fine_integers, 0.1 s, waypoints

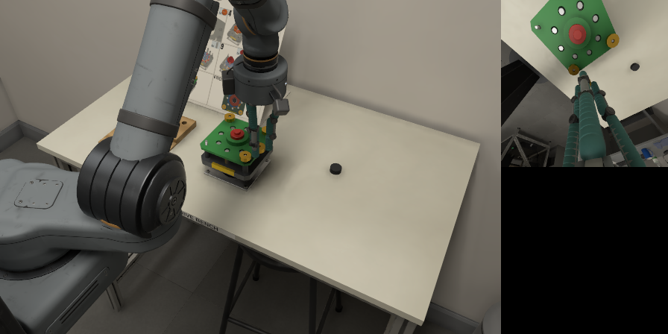R 510 -111 139, 1 0 -100, 99 11 1, 25. Base. Camera -146 -461 781, 63 36 -69, 49 -87 0
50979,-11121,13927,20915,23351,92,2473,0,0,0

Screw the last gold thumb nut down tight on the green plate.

50764,-7761,14486,18672,25292,53,1847,-29,0,0
